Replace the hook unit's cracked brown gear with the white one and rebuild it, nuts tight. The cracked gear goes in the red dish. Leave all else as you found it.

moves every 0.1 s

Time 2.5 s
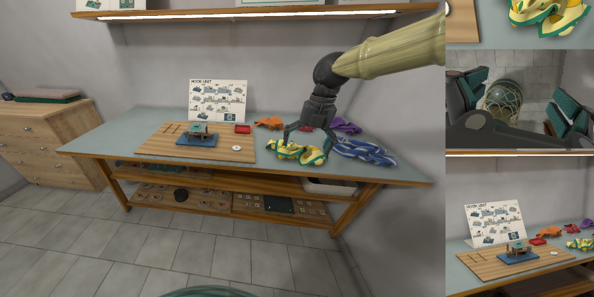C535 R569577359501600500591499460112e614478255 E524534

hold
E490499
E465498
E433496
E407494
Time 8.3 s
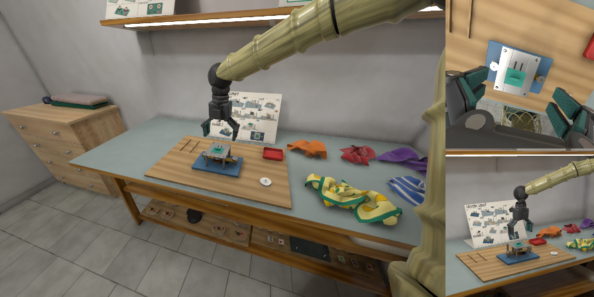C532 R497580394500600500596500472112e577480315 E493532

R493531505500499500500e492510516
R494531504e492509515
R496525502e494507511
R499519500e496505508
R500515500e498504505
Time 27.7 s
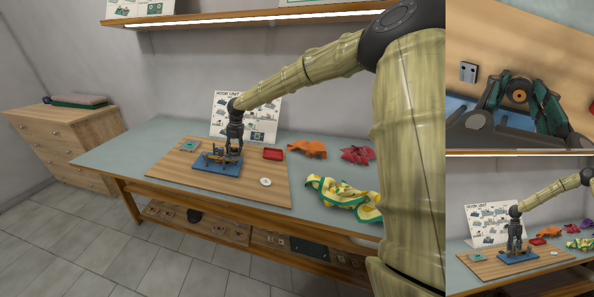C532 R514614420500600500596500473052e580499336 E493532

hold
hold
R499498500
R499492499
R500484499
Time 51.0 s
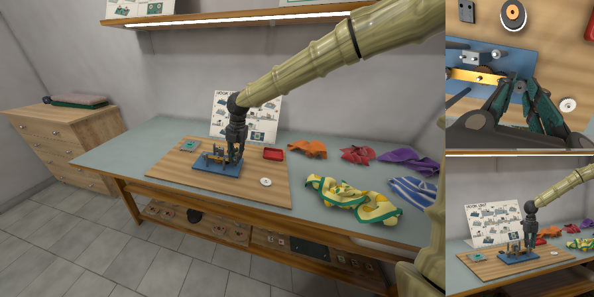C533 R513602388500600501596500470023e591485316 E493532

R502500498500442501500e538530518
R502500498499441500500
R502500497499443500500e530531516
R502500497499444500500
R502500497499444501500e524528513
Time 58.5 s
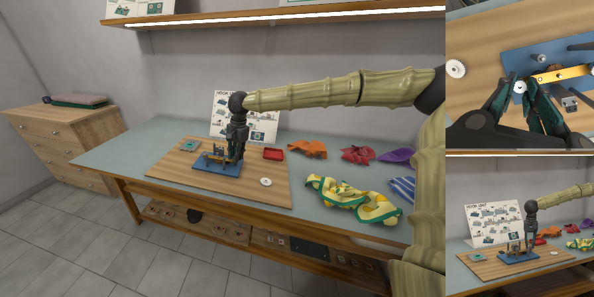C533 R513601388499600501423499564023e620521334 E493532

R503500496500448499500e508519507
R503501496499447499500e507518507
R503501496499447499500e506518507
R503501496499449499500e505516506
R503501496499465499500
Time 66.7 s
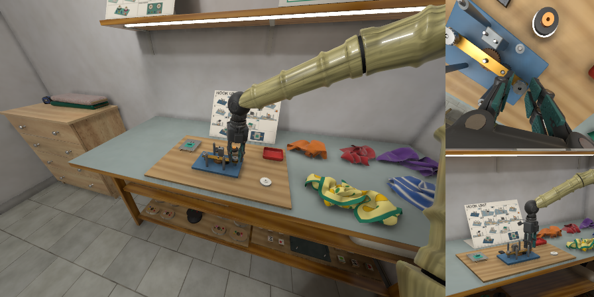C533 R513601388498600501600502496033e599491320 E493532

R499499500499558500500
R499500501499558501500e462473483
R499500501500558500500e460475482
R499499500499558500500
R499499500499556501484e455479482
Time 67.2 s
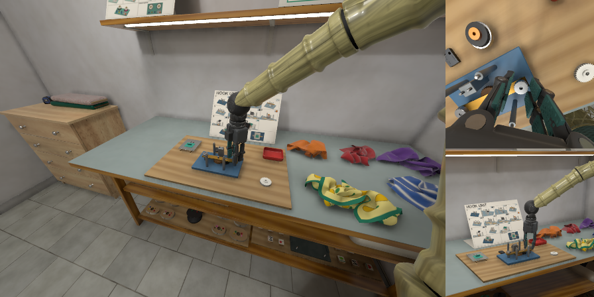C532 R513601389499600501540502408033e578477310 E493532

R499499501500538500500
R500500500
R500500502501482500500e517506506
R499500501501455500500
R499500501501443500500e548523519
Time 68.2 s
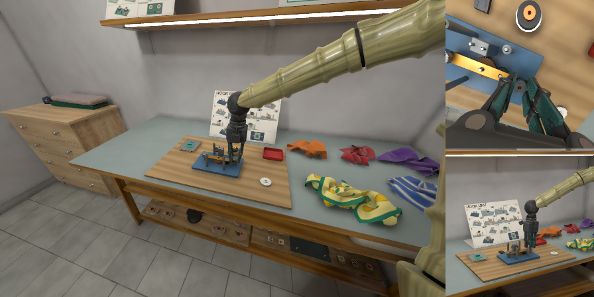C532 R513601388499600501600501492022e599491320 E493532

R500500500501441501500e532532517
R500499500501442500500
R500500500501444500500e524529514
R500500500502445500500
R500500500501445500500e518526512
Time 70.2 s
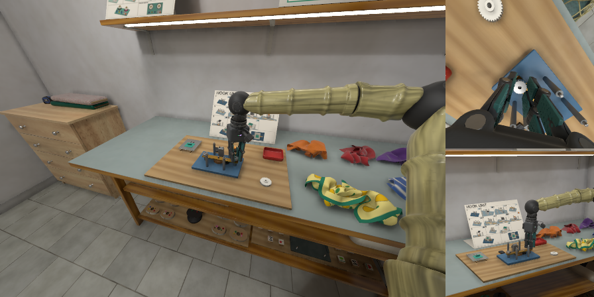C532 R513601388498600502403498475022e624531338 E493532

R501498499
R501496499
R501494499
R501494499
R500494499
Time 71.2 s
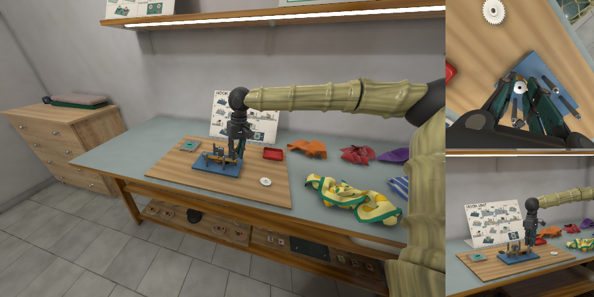C532 R513597388498600502403499474023e624529337 E493532

hold
hold
R509500497500504500500
R520501494499510500500e518505489
R533503491499524500500e527506482
R539509489499537499500e530504477
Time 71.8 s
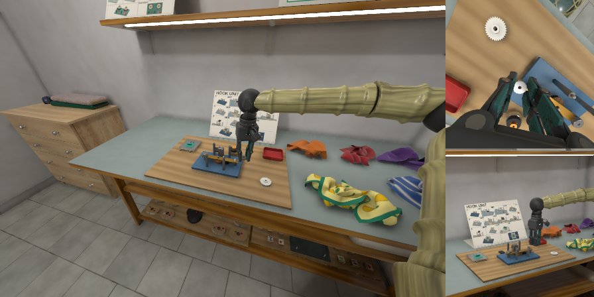C533 R524599385498600501400498501023e631531332 E493532

R533516490499537499500
R523523493499529499500
R512526497499517499500
R504526499500507500500
R500519500
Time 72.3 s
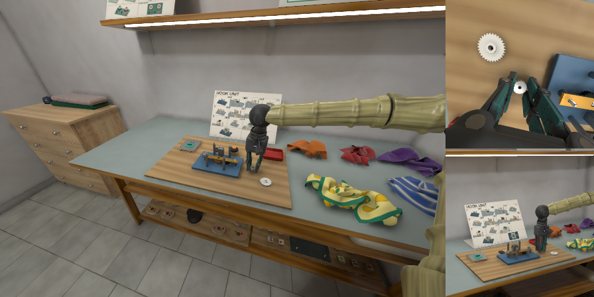C532 R533612383499600501407499538023e639534327 E493532

R499511500e501507503
R499505499
hold
hold
R500500500500500500500
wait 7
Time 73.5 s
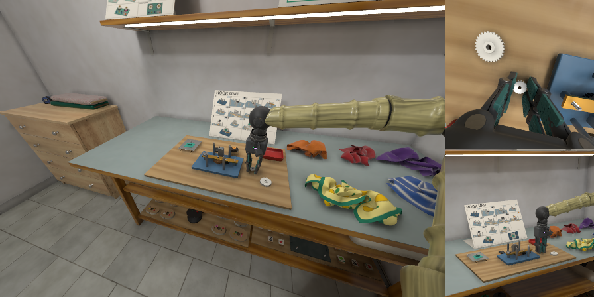C532 R533612383499600501407498538023e639535327 E493532

R500500500500500500510
R500500500500500500509
hold
hold
R499498500
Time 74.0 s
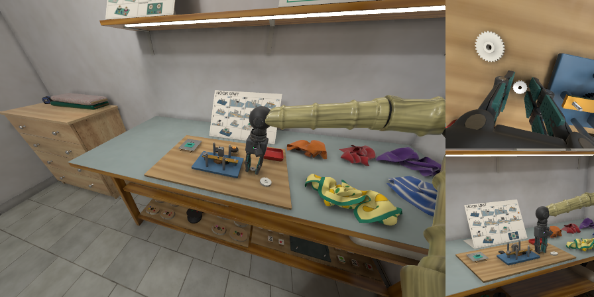C532 R533613383499600501407498538032e639535327 E493532

R499491499
R498482499500502500500
R494472500500509500500
R487466503499520500500e487481500
R480468505499535500500e479475503
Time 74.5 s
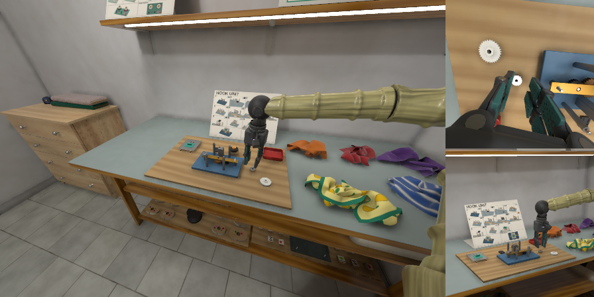C532 R530601384499600501414498552032e637529326 E493532

R475474507499546500500e473470504
R473480507500550500500e470470505
R472485507500551500500e469471504
R472489508499552500500e467472503
R472491507499552500500e465472502
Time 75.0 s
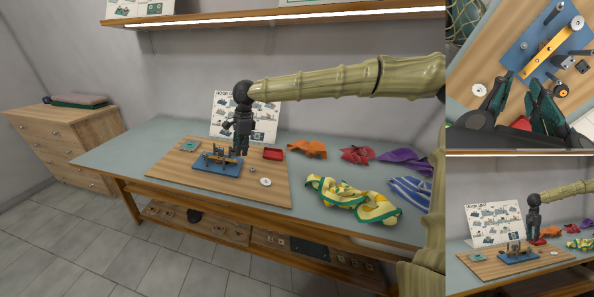C532 R516591387499600501491499600032e620513328 E493532

R471491507500553500500e464471500
R471491508500554500500e461471499
R470492508500554501500e459471497
R470492508500554501500e457472495
R470492508500555500500e454472494
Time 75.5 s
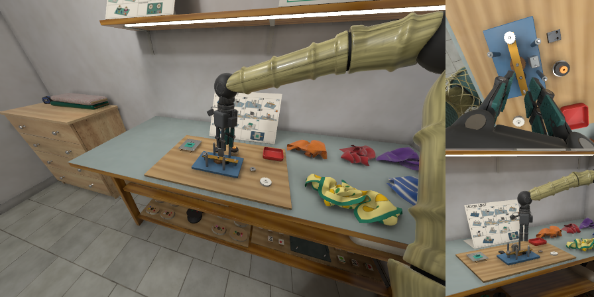C532 R500586392499600501581500559032e598497327 E493532

R470494508499554500500e452474493
R468497508499554501500e450476492
R468501508500552501500e448480493
R470510508500544500500e451487497
R475519507500533500500e459495502
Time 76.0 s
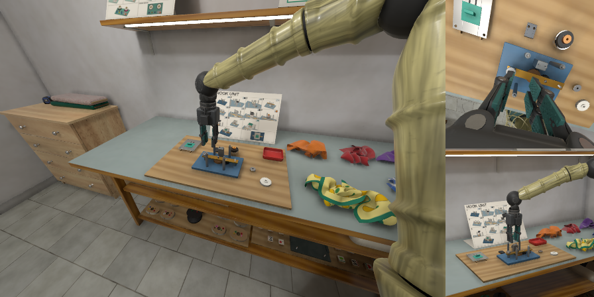C532 R483587396499600500594501467032e570486324 E493532

R484523505500520500500e473501504
R493521502501510500500e486503505
R498513500e495502503
R499505500e500501501
Re501501501
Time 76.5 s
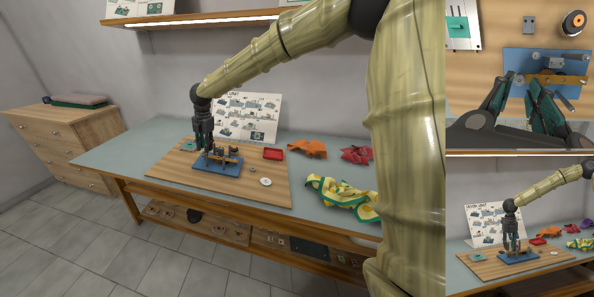C532 R478596397499600501586501448032e561486326 E493532

hold
hold
hold
R501506502499501500500
R501512503
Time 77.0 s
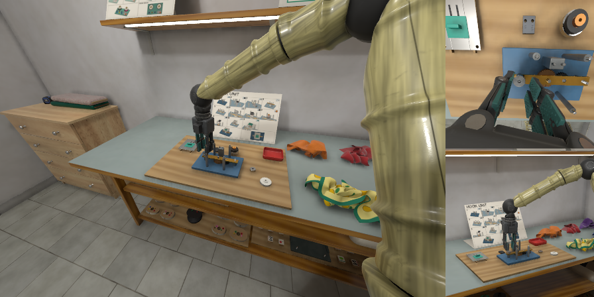C532 R478598398499600500585501448032e561487327 E493532

R500515503499501500500
R499514501499500500481
R499509500500500500500
R500504500
hold
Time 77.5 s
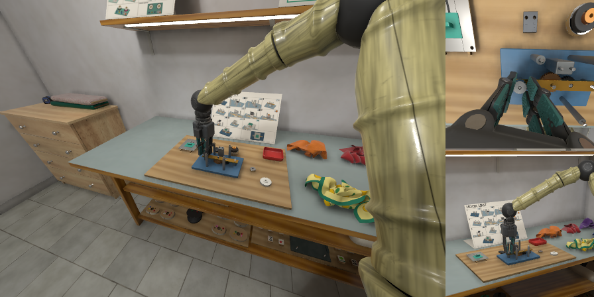C532 R478602399499600500585501447022e560489329 E493532

R500501499500497500500
R501501499500481500500
R501501499500463500500e521516515
R501501499500455500500
R501501499500453500505e525521518
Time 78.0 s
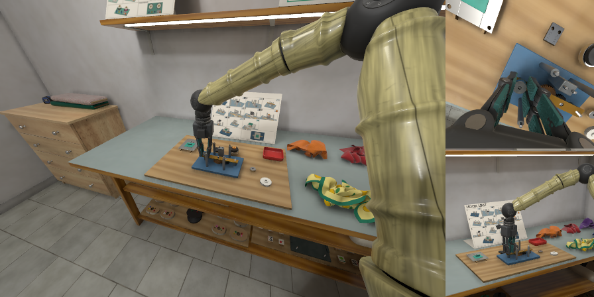C533 R478602398500600500599500490022e567493333 E493532

R501501499500450500500
R501501499500449501500e524524518
R501502499500447501500
R501502499500447501500e520526516
R501502499500447500500
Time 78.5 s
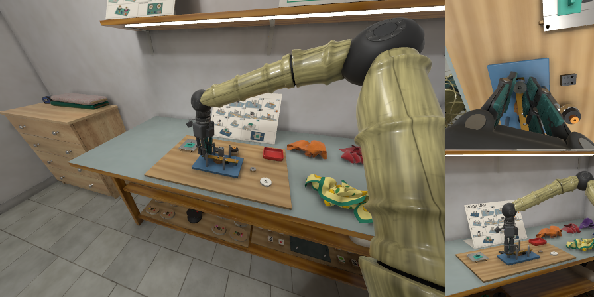C532 R478602399499600500564500577022e579506342 E493532

R501502499500448500500e517526515
R501502499500447500500
R501502499500447500500e514524513
R501502499500447500500
R502502499500447500500e511523511
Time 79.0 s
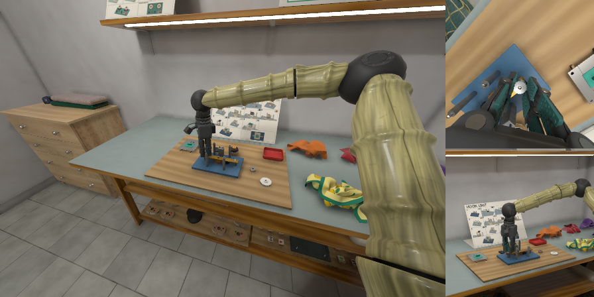C532 R478602398499600500462499592022e586518349 E493532

R502502499500447500500
R502502499500447500500e509522510
R502502499500447500500
R502502499500447500500e507521509
R502502499500447500500
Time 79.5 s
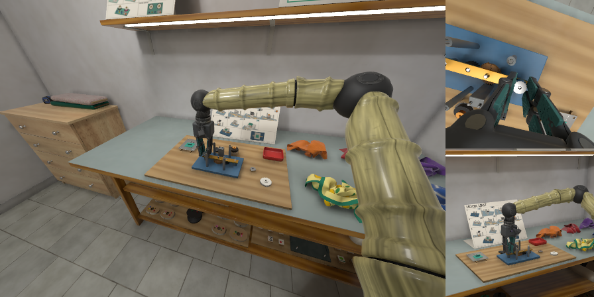C532 R478602399499600500404499528022e590529354 E493532

R502502499500446500500e505520508
R502502499500446500500
R502502499500451500500e504517506
R502502499499469500500
R502502499499488499510
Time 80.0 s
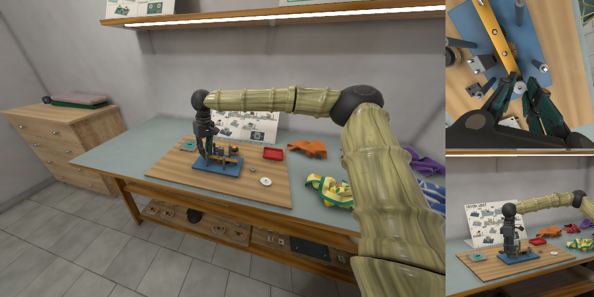C533 R478602398499600500417499444023e592537357 E493532

R502502499500498499500
hold
hold
hold
hold
R500500499500522500500
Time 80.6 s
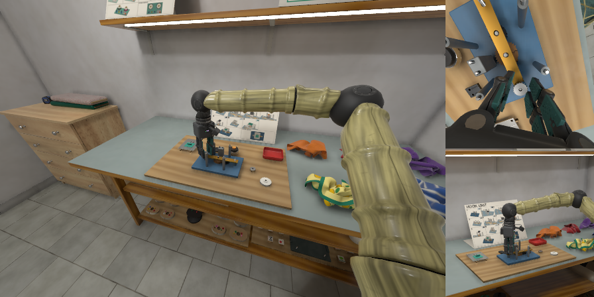C532 R478602398500600500417500444032e592537357 E493532

R500500498499543500500e498488496
R500499498499550499500
R500500499500552499500e495484494
R499499500500553499500
R499499500500552500500e495482492
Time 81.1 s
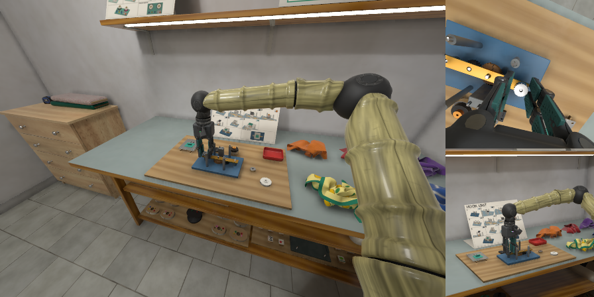C532 R478603398500600499405500531032e590528354 E493532

R500499500500553500500e495483492
R500500499500552499500
R500499500500552499500e492480491
R499499500500553499500
R500500500500553500500e491480490
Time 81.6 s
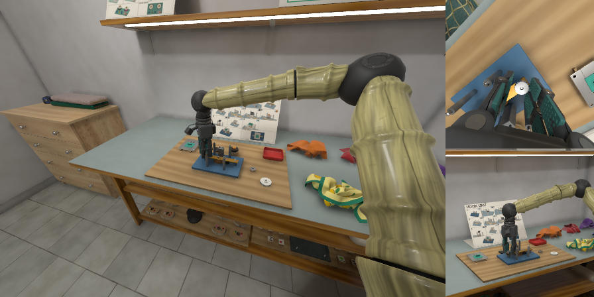C532 R478603398500600499476501597032e586518349 E493532

R500499500500553500500
R500499499500554499500e487478488
R499499499500555499500
R499500500500555500500e483477486
R500499500500556500500
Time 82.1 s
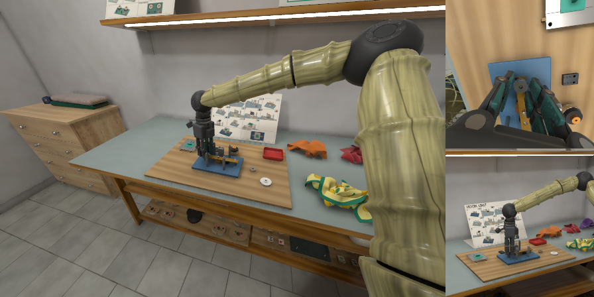C532 R478602398500600500571500570032e578505342 E493532

R500499500499557500500e479476484
R499499500499558499500e477476483
R499499500500558499500
R499499499500557499500e472476480
R499499499500558500500
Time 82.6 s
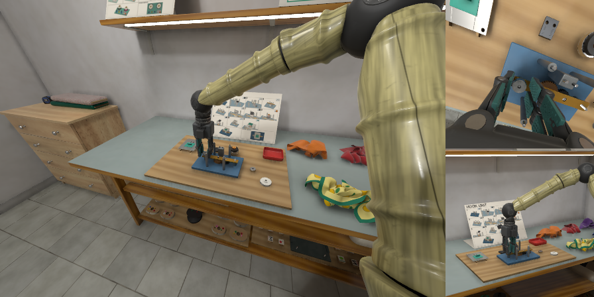C532 R478602398500600500595500468032e564492332 E493532

R500500500500558500500e467478478
R500499500499557499500
R499499500499558499500e462483478
R499499500500558499500
R500499500500557500500e459487476
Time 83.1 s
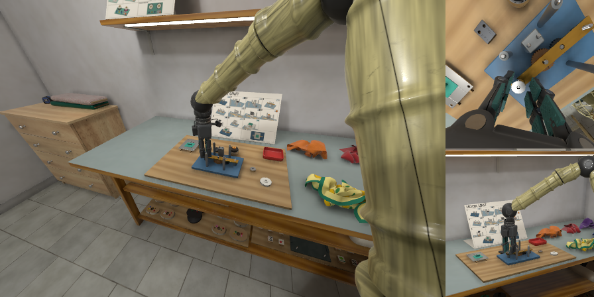C533 R478602398500600499513499401032e544481319 E493532

R499499499500556500500
R500500499500541499500e469494484
R500500500500519499500
R501500500500506500500
R500500500
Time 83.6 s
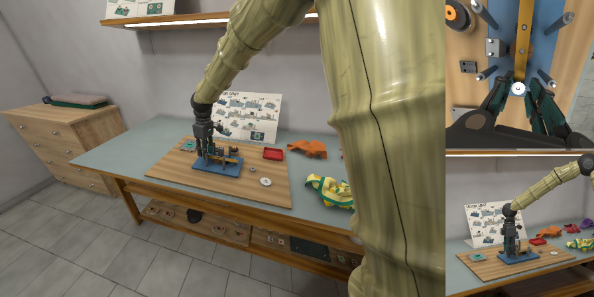C532 R479602398500600500454500411032e531478312 E493532

R499500500500500500500
hold
hold
hold
R500500500501475500487
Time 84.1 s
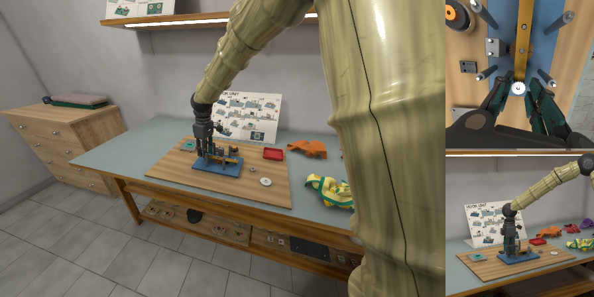C532 R478602398500600500454499411032e531478312 E493532

R501501500501451499500e534506518
R502501500500443500500
R501501497499442500494e544514524
R500500497499441500500
R501500497499441501500e543520525
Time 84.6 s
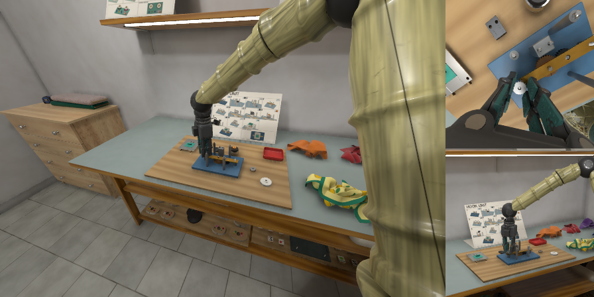C533 R478602398500600501552501415023e551484323 E493532

R501500496499441501500
R501500496498441501500e539525525
R501500495498441500500e537527525
R502500495499441500500e534528523
R502500495499441501500e530528521
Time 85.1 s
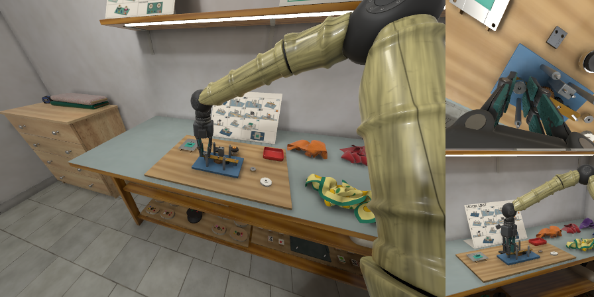C533 R478602398499600501600500509023e571497335 E493532

R502500495498441501500e526528520
R502500495498442500500e523527518
R502500496499443500500e521527517
R503500496499444500500e519527515
R503500496499444500500e517526514
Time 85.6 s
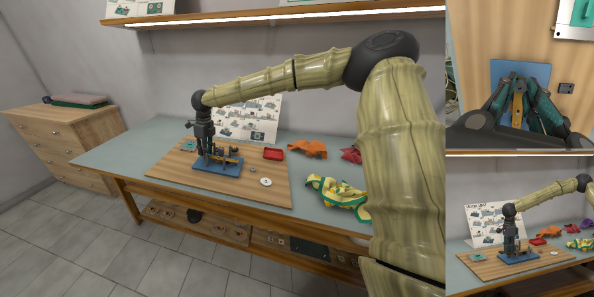C533 R478602398499600500538500593022e583511345 E493532

R503500496499445500500e515525513
R503500496499446500500e513523511
R503501496499447500500e511522510
R503501496499447500500e510521510
R503501496499447500500e509520509
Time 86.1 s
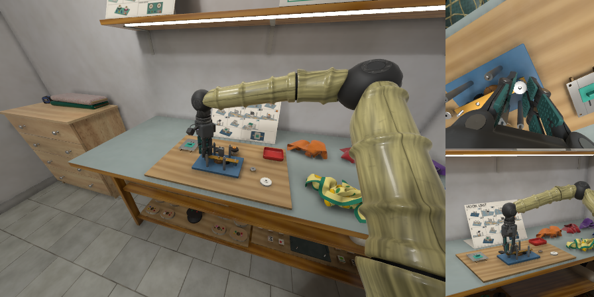C533 R478602398499600500449500586022e589523351 E493532

R503501496499446500500e508520508
R503501496499446500500e507520508
R503501496499446500500e508519507
R503501496500446500500e506519507
R503501496500447500500e505519507
